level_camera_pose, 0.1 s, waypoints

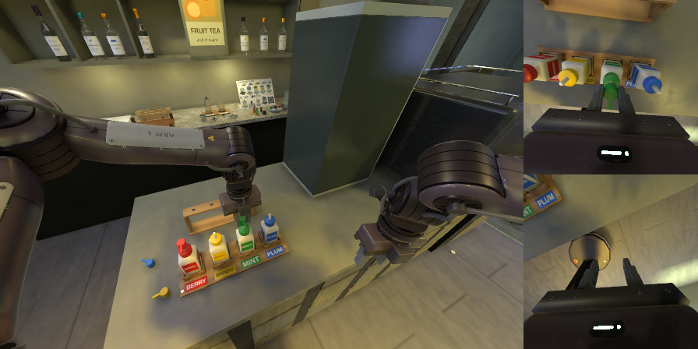R 261 425 199, 0 100 0, 100 0 8, 44. L -61 465 343, 0 100 0, 92 0 39, 24. Base. Camera 646, 0 63 78, 100 0 0
R565606300500600500600500508044 L485616336500600500592500539024 B500500500

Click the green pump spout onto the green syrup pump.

R565606300501600500600499508044 L485618336500600500592500539013 B500501499
